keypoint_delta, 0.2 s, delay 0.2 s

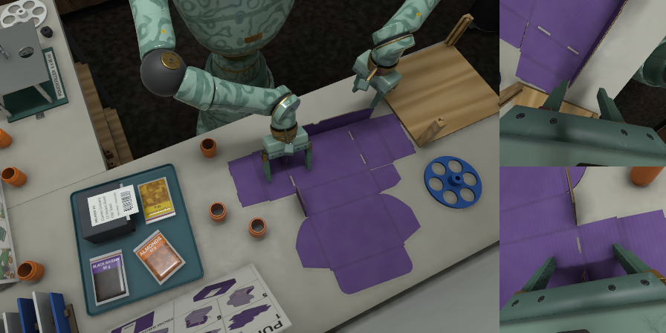R 116 889 376, 16 87 -47, -95 0 -31, 107. L 325 792 560, 2 100 -1, -62 2 79, 56. Camera 907, 1 92 40, 100 -1 0

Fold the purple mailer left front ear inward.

R499512501501498499501500499 L502556581557498408485479462
